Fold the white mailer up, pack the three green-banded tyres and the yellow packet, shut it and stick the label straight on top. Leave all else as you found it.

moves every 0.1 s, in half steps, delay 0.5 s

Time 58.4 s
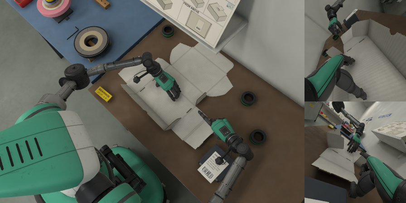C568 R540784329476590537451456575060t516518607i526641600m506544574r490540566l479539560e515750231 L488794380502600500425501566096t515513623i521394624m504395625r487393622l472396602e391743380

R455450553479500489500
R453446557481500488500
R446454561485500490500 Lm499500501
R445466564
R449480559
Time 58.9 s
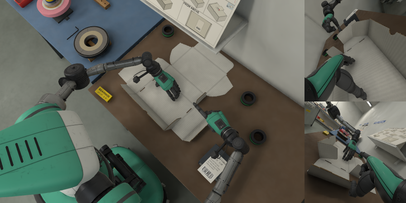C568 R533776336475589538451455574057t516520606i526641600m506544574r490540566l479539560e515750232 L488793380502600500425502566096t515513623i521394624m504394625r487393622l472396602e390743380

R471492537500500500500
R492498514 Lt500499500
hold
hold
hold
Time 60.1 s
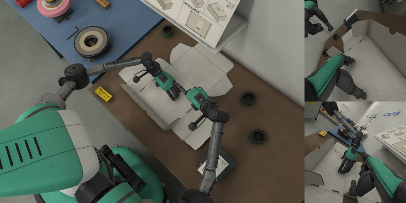C568 R516764354483595526447469579056t516521607i526641600m506544574r490540566l479539560e518743247 L488794380502600500425502566096t515512623i521394624m504394625r487393622l472396602e390742380

hold
hold
hold
Lm499500501
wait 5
Lm499500502
hold
hold
hold
R507504496
R532510469493500497500 Lm498500502
R560518438489502493500
R573524423486502492500e512482451
R571532424486500492500e510482454
R564548433489500493500
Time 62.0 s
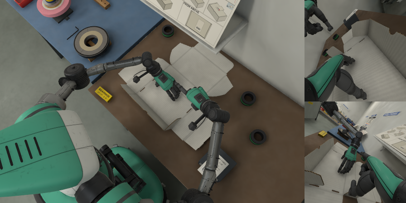C568 R516763354483595526447469579056t516521607i526641600m506544574r490540566l479539560e518743247 L488794380502600500425502566096t515512623i521394624m504394625r487393622l472396602e390742380

R555566443490500495500 Lm499499501
R546582453491500496500
R543592460493500497500
R535590469496500498500
R524578478496500498500
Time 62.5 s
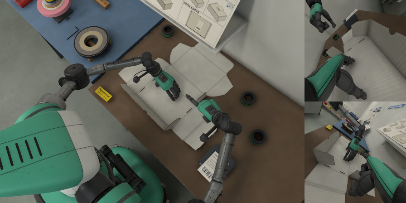C568 R530768339489598517447480582056t516521607i526641600m506544574r490540566l479539560e521740237 L488793380502600500425502566096t515512623i521394624m503394626r487393622l472396602e390743380

R513562490 Lm499499501
R506546499
R502526503
hold
Lm500499502
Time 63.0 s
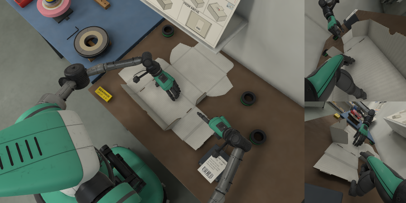C568 R542791325493599511446487583056t516521607i526641600m506544574r490540566l479539560e518745232 L488794380502600500425502566096t515512623i521394624m504394625r487393622l472396602e390743380

R501512502
hold
hold
hold
hold
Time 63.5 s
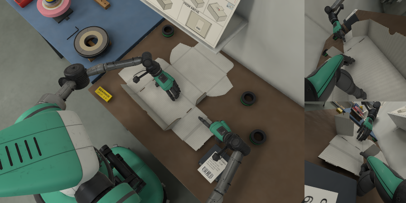C568 R543798324494599510446488583056t517521606i526641600m506544574r490540566l479539560e517747233 L487794380502600500425502566096t515512623i521394624m503394625r487393622l472396602e391743380

Lm500499501
hold
hold
hold
hold
Lm500499501
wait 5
R496512509493500497500 Lm500499501
R492512517486500492500
R489510521490498495500
R488506519
R491504512
R496500505
R501490502506500506500
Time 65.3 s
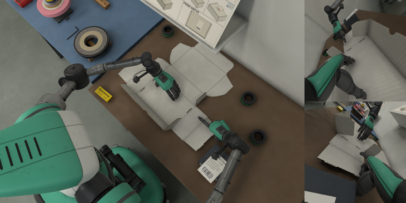C568 R543798325498600505446495584057t516520606i526641600m506544574r490540566l479539560e518746235 L487794380502600500425502566096t515512623i521394624m504394625r487393622l472396602e390743380

R501476502513500511500e502494487
R501470502520500514500 Lm499499501
R500468504527500517500
R499472503530500519500
R499472505531500521500
